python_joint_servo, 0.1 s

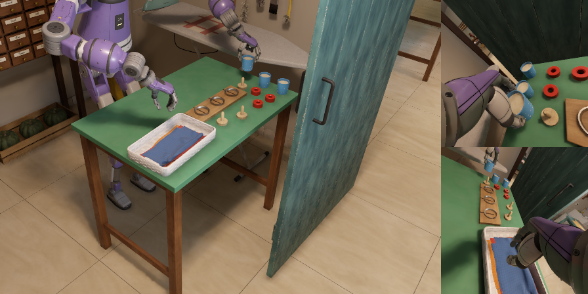R joints 82 53 -83 86 96 -46 -32, 523 -200 952, 0 0 -100, 56 83 0, 21, tips 15 29 124, 21 64 125, 4 65 125, -13 65 122. L joints 64 66 -67 99 35 -70 83, 495 401 933, 0 0 -100, -76 -65 0, 51, tips 15 -13 124, 24 -79 126, 6 -78 125, -10 -42 56. Torso joints 510. Base. Camera 1549 -1184 1853, -47 63 -61, 77 63 5
right.servo_j([1.439, 0.930, -1.445, 1.505, 1.677, -0.796, -0.550])
right.gripper.move(0.021)
right.move_thumb(0.015, 0.029, 0.124)
right.move_index(0.021, 0.064, 0.125)
right.move_middle(0.004, 0.065, 0.125)
right.move_ring(-0.013, 0.065, 0.122)
left.servo_j([1.115, 1.152, -1.164, 1.727, 0.610, -1.225, 1.444])
left.gripper.move(0.051)
left.move_thumb(0.015, -0.013, 0.124)
left.move_index(0.024, -0.079, 0.126)
left.move_middle(0.006, -0.078, 0.125)
left.move_ring(-0.010, -0.042, 0.056)
torso.move(0.510)
base.move(0.000, 0.000, 0.000)

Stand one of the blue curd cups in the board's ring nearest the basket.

right.servo_j([1.431, 0.924, -1.447, 1.495, 1.681, -0.793, -0.558])
right.move_thumb(0.015, 0.028, 0.124)
right.move_index(0.021, 0.065, 0.125)
left.servo_j([1.137, 1.116, -1.198, 1.754, 0.597, -1.233, 1.431])
left.gripper.move(0.036)
left.move_thumb(0.015, -0.024, 0.123)
left.move_index(0.024, -0.073, 0.125)
left.move_middle(0.006, -0.073, 0.124)
torso.move(0.512)
